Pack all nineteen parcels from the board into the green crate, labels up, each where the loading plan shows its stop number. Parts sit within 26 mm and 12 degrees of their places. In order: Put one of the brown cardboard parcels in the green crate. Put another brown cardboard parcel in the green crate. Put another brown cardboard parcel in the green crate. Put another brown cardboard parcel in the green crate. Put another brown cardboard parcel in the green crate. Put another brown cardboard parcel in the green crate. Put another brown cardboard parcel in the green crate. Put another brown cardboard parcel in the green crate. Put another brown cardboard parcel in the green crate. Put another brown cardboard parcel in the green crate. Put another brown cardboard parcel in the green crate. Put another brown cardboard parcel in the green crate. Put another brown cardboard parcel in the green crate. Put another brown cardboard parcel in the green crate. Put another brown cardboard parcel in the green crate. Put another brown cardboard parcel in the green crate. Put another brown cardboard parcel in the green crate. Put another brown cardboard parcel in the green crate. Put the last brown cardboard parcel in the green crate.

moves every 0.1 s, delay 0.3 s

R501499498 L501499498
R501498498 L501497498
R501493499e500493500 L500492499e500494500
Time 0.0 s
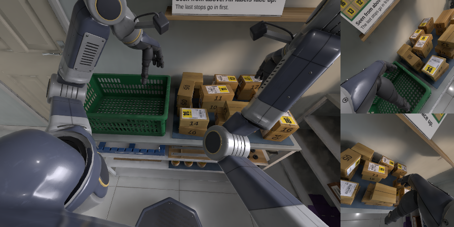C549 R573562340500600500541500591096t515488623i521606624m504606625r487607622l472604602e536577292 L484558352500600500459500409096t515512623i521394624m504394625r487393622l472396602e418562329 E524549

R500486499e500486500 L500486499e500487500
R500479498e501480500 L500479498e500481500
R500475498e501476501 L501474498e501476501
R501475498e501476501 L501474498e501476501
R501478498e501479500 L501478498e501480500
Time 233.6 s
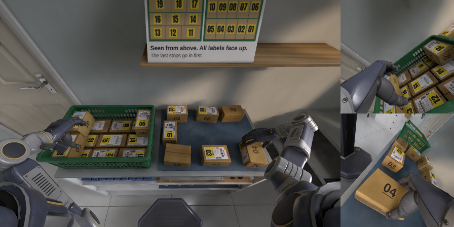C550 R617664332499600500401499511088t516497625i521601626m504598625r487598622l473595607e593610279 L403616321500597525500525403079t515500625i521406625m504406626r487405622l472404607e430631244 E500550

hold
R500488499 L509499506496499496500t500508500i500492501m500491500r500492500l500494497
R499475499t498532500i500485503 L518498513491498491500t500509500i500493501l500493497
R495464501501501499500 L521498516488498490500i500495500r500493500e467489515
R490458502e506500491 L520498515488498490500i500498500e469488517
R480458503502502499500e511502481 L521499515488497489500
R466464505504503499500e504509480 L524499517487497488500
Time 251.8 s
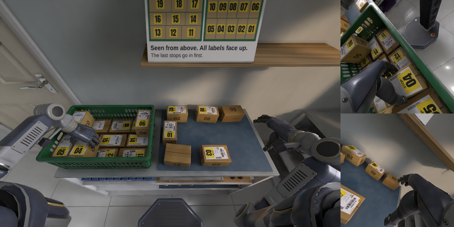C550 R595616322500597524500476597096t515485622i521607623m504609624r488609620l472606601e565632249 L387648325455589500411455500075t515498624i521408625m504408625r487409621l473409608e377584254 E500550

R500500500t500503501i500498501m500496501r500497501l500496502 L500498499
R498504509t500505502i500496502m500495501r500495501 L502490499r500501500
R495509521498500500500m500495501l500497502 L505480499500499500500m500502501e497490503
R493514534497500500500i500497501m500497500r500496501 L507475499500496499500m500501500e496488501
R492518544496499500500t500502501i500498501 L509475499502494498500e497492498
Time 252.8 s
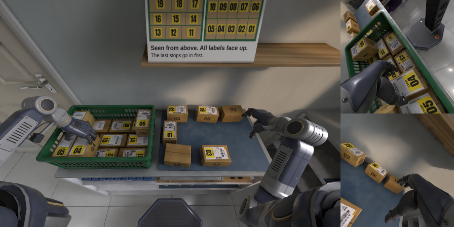C550 R590626344499599517498483599095t515492624i521601626m504602625r488603622l472602604e572629257 L390636325459591498410459487077t515499625i521407625m504407625r487407621l473406607e375581250 E500550

R490520549496499500500 L505492497506484494500e503508483
R490520549497499500500 L505491498506484494500
R490520549497499500500 L504491498506484494500
R490520549497500500500 L504491497507484494500
R490519548497500500500 L505491497507484494500
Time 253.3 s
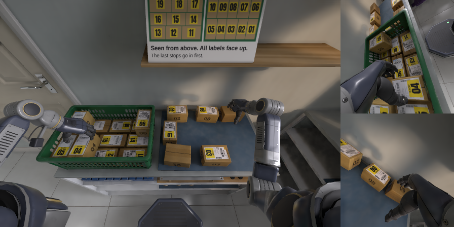C550 R584637371499600508497492600095t515492624i521602625m504603625r488602622l472602604e579621274 L393632324470595498415472456077t515499625i521407625m504407625r487407621l473406607e377586240 E500550

R492515540498499500500 L505491497506484494500
R494511530498500500500 L504491497506484494500
R497506517 L504491497506484494500e507508484
L505491496506485494500
L505491496506485494500
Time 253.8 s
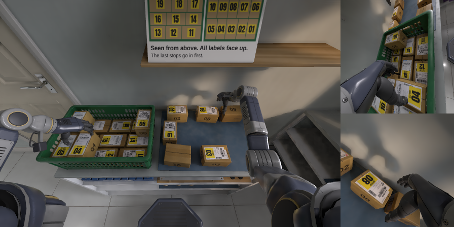C550 R579647395499600501495499600096t515491624i521602625m504603625r488602622l472602604e578608293 L396627323481598502430488429077t515499625i521407625m504407625r487407621l473406607e381592230 E500550

L505491497506484494500
L505491497506484494500
L505492498506484495500e524530496
L505492497506484495500e538548507
L505492497506484494500e543549513
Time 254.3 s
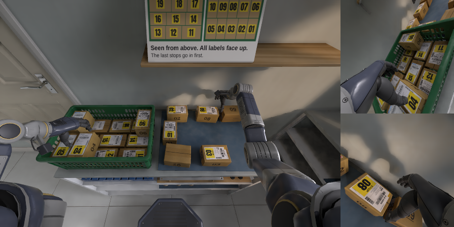C550 R579648398499600501496499600096t515491624i521602625m504603625r488602622l472602604e578607295 L398622323491599509454504411077t515499625i521407625m504407625r487407621l473406607e387598222 E500550

L505492497506484494500e541540514
L505492496506485494500e538531513
R500499499 L505492496506485495500e534524512
L504493497505487496500e529518510
L502495497503492497500e517509507
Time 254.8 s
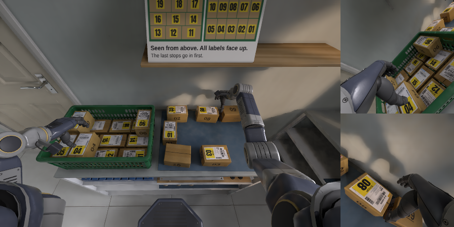C550 R578648398499600501496499600096t515491624i521602625m504603625r488602622l472602604e578607295 L401618322498598519484519403077t515499625i521407625m504407625r487407621l473406607e408621227 E500550

L501498498e505502503
hold
hold
hold
hold
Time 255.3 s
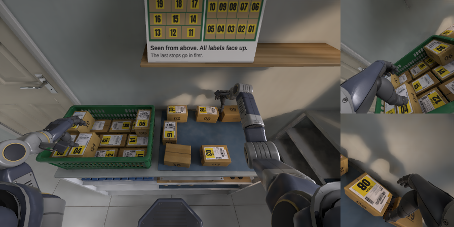C550 R578648398499600501496499600096t515491624i521602625m504603625r488602622l472602604e577607295 L402616321500597525501525403077t515499625i521407625m504407625r487407621l473406607e417626230 E500550

L501500499
hold
L500500499
hold
hold
hold
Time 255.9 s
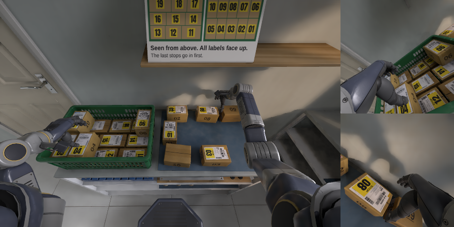C550 R578648398499600501496499600096t515491624i521602625m504603625r488602622l472602604e578607295 L403616321500597525500525403077t515499625i521407625m504407625r487407621l473406607e417626230 E500550

B500493500
B499479501
B499464502
B499453502
B499446501
B499445502
B499450502
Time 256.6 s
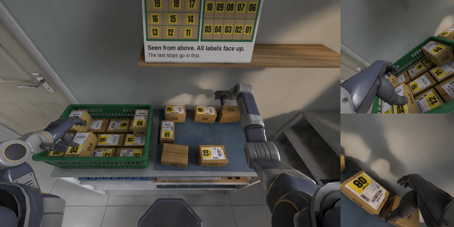C550 R580648398500600501496499600096t515491624i521602625m504603625r488602622l472602604e583607295 L404616321500597525501525403077t515499625i521407625m504407625r487407621l473406607e423626230 E500550

B499460502
B499474501
hold
hold
hold
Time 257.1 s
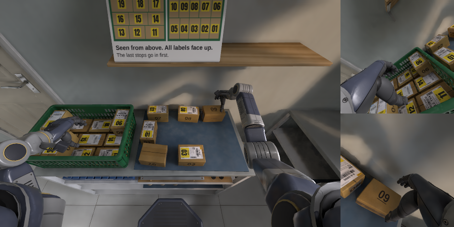C550 R578648398499600501496499600096t515491624i521602625m504603625r488602622l472602604e576607295 L402615321499597525500525403077t515499625i521407625m504407625r487407621l473406607e416626230 E500550

hold
hold
hold
hold
hold
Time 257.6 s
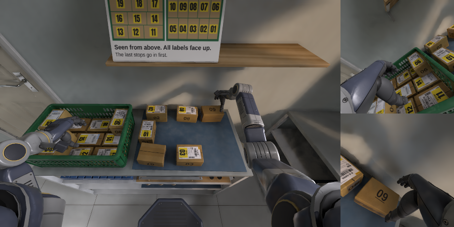C550 R579648398499600500496499600096t515491624i521602625m504603625r488602622l472602604e579607295 L403616321500597525500525403077t515499625i521407625m504407625r487407621l473406607e418626230 E500550

hold
R499504499
R499509498
R499512498
R499511498500499499500
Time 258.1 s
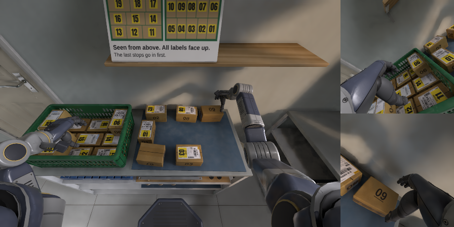C550 R579648398499600501496499600096t515491624i521602625m504603625r488602622l472602604e578607295 L403616321500597525500525403077t515499625i521407625m504407625r487407621l473406607e417626230 E500550

R499506499
R500501499500500500500
hold
hold
hold
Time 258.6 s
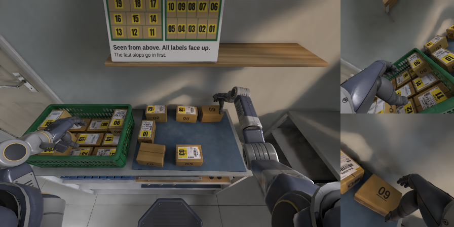C550 R578653398500600500495500600096t515491624i521602625m504603625r488602622l472602604e577608294 L403616321500597525500525403077t515499625i521407625m504407625r487407621l473406607e417626230 E500550

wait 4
R500508498
R500517498
R500521498
R500519499
R500512499
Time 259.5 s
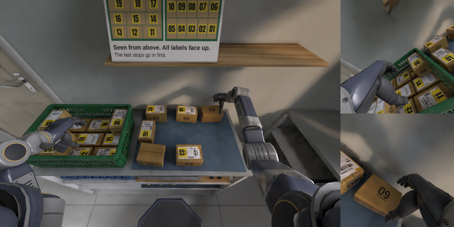C550 R578656397500600500495500600096t515491624i521602625m504603625r488602622l472602604e576609294 L403616321500597525500525403077t515499625i521407625m504407625r487407621l473406607e417626230 E500550

hold
hold
Rt500506500i500495500m500496500r500497500l500497502
Rt500507500i500494500m500495500r500496500l500496502
Rt500507500i500495500m500495500
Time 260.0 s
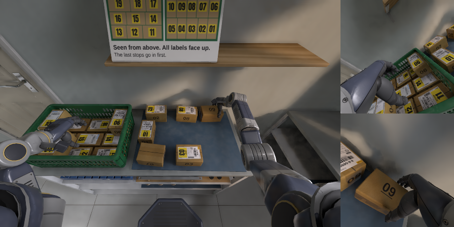C550 R578662397500600500495500600096t515491624i521602625m504603625r488602622l472602604e575609294 L403616321500597525500525403077t515499625i521407625m504407625r487407621l473406607e417626230 E500550

Rt499507500i500495500m500495500r499496500l500498501
Rt499502500i500499500m500495500r499496500l500498501
Rm500495500r500496500l500498501
Rt500509501i500495501m500499500r500493500l500494502
Rt501523500i500488501m500496500r500494500
Rt501535498i500483501m500493500r500497500
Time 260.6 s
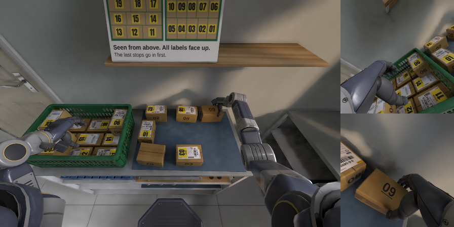C550 R578662397500600500495500600082t515498624i521595625m504595625r487595622l472595607e575609294 L403616321500597525500525403077t515499625i521407625m504407625r487407621l473406607e417626230 E500550

Rt502538497i500482501m500491500r500496500
R500499499i500481501m500490500
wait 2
R500487499 L509497505496499497500t500509500i500491500m500491500r500491500l499493496e486496510
R500473499 L519494512492498493500t500515497i500487498m500484499r500485499l500489494e473491522
R499457499501500500500 L525492517489498491500i500488497e463483530
R495447497502499500500 L528491519488497489500t500507498i500494498m500493499r500493499e460477534
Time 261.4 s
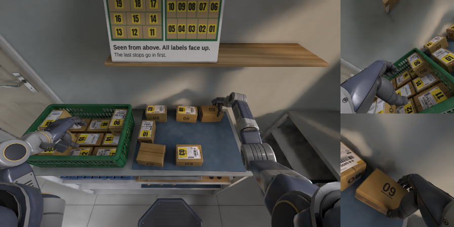C550 R578661397499600500495500600079t516501624i521595625m504595625r487595621l472591608e575609294 L404615322501597523501523403082t515501625i521404626m504405625r487405622l473405607e415625232 E500550

R485446491504497499500 L530490519487497489500l499494496e461472537
R474453485506495498500 L530490519487497489500l499496498e469472541
R464464480509493497500 L530489520487497489500l499496498
R457472477511492497500t500536496i500480500r501494501l500499501 L531490520487497488500l499497498
R453479475512491497500 L531491520487497488500
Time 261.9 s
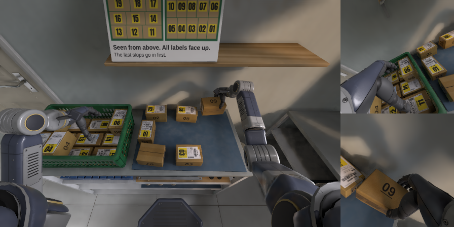C550 R572636394502600506491494599079t516501624i521595626m504595625r487595621l472591608e577610291 L420611332519598500508498400096t515515622i521392623m504392624r487392621l473397603e395613250 E500550

R452482474512491497500 L530491519488497489500
R452483474513490497500r500495500 L530491519488497489500
R451483474513490497500 L530491519487496489500l499497498
R451484474512491496500e489512481 L531492519487497489500e509484534
R452484474512491496500e490510483 L531492519487497488500e511485531
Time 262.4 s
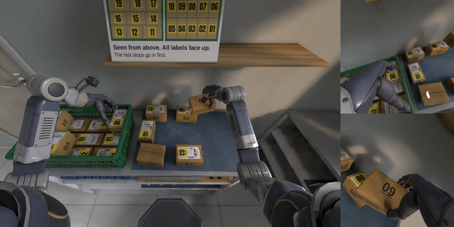C550 R547625382505595530474473593079t516501624i521595625m504595625r488595622l472591609e571622278 L437606342540589478511472405096t515514622i521392623m504392624r487392621l473396603e394603273 E500550

R453484475513490497500 L530492519487497488500
R452484475513490497500 L530492519488497489500
R453484474513491497500 L527493516489497491500
R453484474513491496500 L522494513491497492500
R453484474512490496500 L513496507
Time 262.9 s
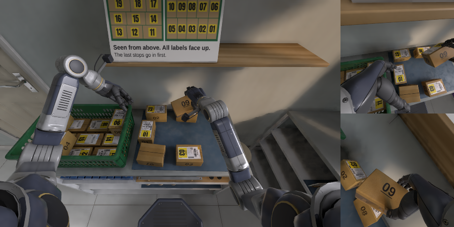C550 R521616370505585552456455578079t516501624i521594625m504595625r488595621l472591609e564628268 L454601353559570460507446416096t515514622i521392623m504392624r487392621l473396602e401595290 E500550

R452484474512490497500 L504498501499499499500
R453484474513491497500
R455485476513491496500t500536497m501491500l501500500
R463487480511492497500
R473490485508494498500
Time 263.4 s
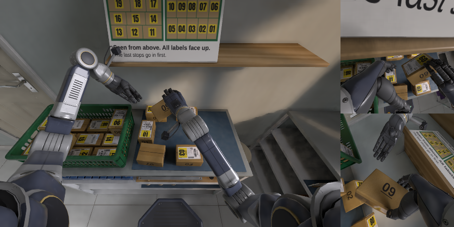C550 R495607357500570571441442556079t516501624i521594625m504595625r488595621l472591609e558630263 L461599357565562456505439421096t515514622i521392623m504392624r487392621l473396602e405593295 E500550

R486495491
hold
R501499499
R501498499501500501500
hold
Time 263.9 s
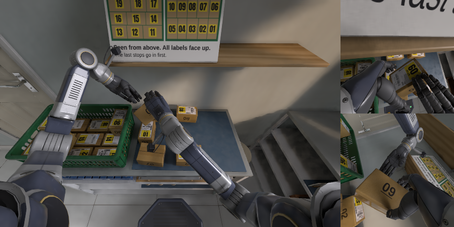C550 R482603351496561579434439544079t516500624i521594625m505595625r488595621l473591609e556630264 L461599357565562456505439421096t515514622i521392623m504392624r487392621l472396602e405593295 E500550

hold
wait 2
R502499498
hold
hold
R501499499
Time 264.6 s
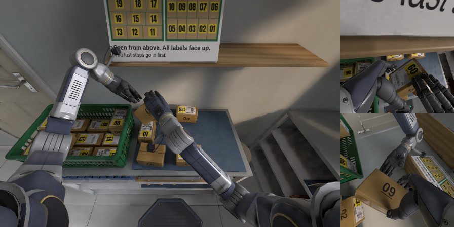C550 R482603351496561579434439543079t516500624i521594625m505595625r488595621l473591609e556630264 L461599357565562456505439421096t515514622i521392623m504392624r487392621l472396602e405593295 E500550

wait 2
B500503500
B500511500
B501522500
B501534499
B501543499
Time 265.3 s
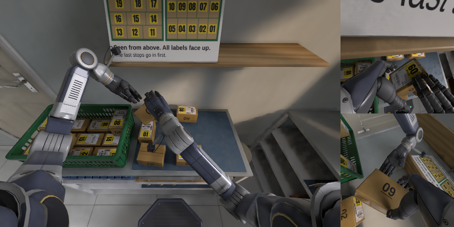C550 R482603351495561579434438543079t515500624i521594625m505595625r488595621l473591609e555630263 L460599357565562456506439421096t515514622i521392623m504392624r487392621l472396602e403593295 E500550

L495500499500500499500 B501551500
B501556500
B501559499
B502558499
B502556500
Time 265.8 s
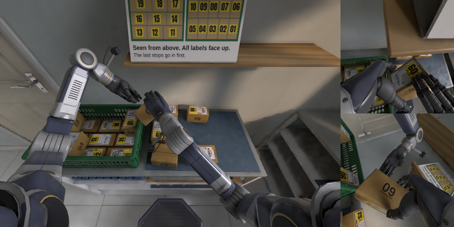C550 R482603351495561579434439543079t515500624i521594625m505595625r488595621l473591609e556630263 L460599357565562456505439421096t515514622i521392623m504392624r487392621l472396602e404593295 E500550

Rt502536497i499481501m499491500r500494501l499500500 B501551500
B501544500
B501535500
B500524500
Rt500536496i499481500r500496500 B500512499
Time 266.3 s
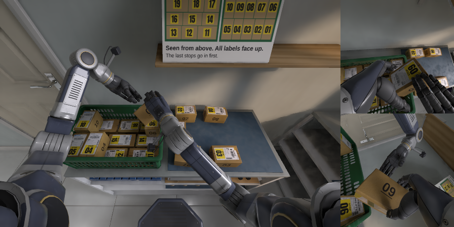C550 R482603351496561579434439543079t516500624i521594626m504595625r488595622l473590609e558630263 L461600357565562456505439421096t515514622i521392623m504392624r487392621l472396602e406593295 E500550

hold
hold
hold
hold
hold
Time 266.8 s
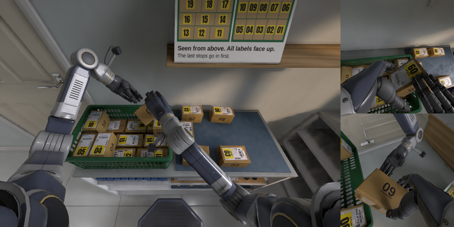C550 R483603351495561579434438544079t517501624i520594625m504595625r487595622l473590609e557630263 L461599357565562456505439421096t515514622i521392623m504392624r487392621l472396602e405593296 E500550

hold
hold
Rt499536496m501491499r500495501l500501500
hold
hold
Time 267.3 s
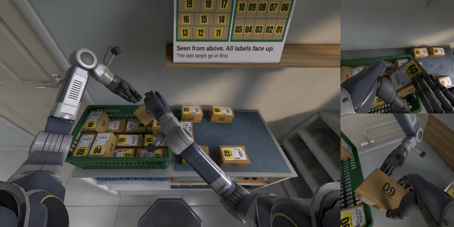C550 R482603351496561579434439543079t517501624i520594625m504595625r487595622l473590609e557630263 L461599357565562456505439421096t515514622i521392623m504392624r487392621l472396602e405593295 E500550

L500499504
Rt499536497m500491500r500496500 L501499512
L502499517
L502499519
L501499514
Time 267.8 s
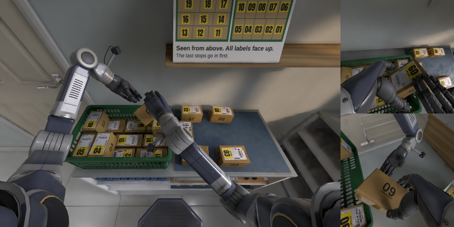C550 R482603351496561579434439543079t515501624i520594625m504595625r487595622l472591609e557630263 L461599360565562456505439421096t515514622i521392623m504392624r487392621l472396602e406592297 E500550

hold
hold
hold
hold
L506504496
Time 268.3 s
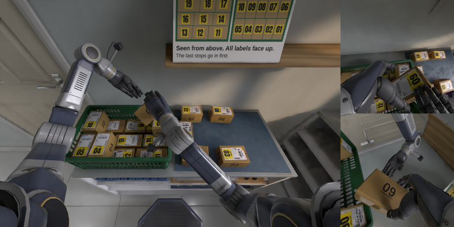C550 R482603351496561579434439543079t514500624i520594625m504595625r487595622l472591609e556630263 L461599365565562456505439421096t515514622i521392623m504392624r487392621l472396602e408588300 E500550

Rt502536497 L511510492500499500500
L514513489
L515514488501499500500
L515513489
L512510491
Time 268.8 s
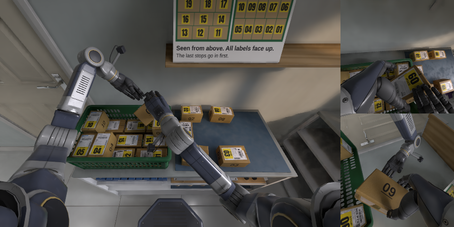C550 R482603351495561579434439543079t515500624i520594625m504595625r487595622l472591609e556630263 L464603363566562457506439421096t515514622i521392623m504392624r487392621l472396602e408592298 E500550

L507505495
hold
hold
Lt500495502i500504502m500504501r500503501l500504502
L501499498i500505502r500504501l500505503
